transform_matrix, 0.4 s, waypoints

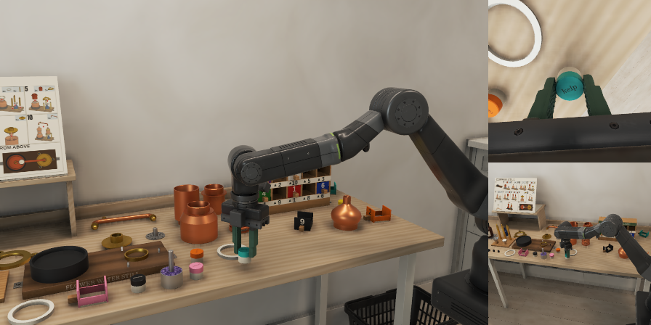R 301 628 49, 0 0 -100, -82 -57 0, 33. Base. Camera -600 1034 506, 89 -40 -23, -41 -91 0
matrix: 0.575 -0.818 0.000 0.301 -0.818 -0.575 -0.002 0.628 0.002 0.001 -1.000 0.049; gripper: 0.033
base: 0.000 0.000 0.000

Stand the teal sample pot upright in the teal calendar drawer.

matrix: 0.574 -0.819 -0.001 0.317 -0.819 -0.574 -0.003 0.541 0.002 0.002 -1.000 0.158; gripper: 0.028
